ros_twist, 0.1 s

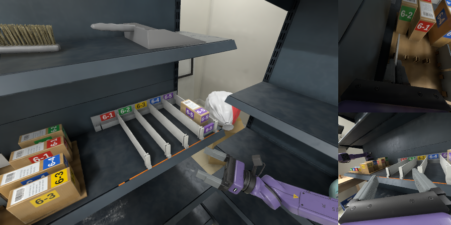R 472 -119 967, 40 90 15, 91 -41 1, 94. L 452 663 959, 38 -60 -70, -84 -54 0, 8. Base. Head 0 34. Camera 138 0 1399, 82 0 -57, 0 -100 0

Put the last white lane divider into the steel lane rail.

right_twist: {linear: {x: 0.000, y: 0.000, z: 0.000}, angular: {x: 0.00, y: 0.00, z: 0.00}}
right_gripper: {position: 0.094}
left_twist: {linear: {x: 0.008, y: -0.002, z: 0.099}, angular: {x: 0.00, y: 0.00, z: 0.00}}
left_gripper: {position: 0.000}
cmd_vel: {linear: {x: 0.000, y: 0.000}, angular: {z: 0.00}}
head: {pan: 0.00, tilt: 0.00}
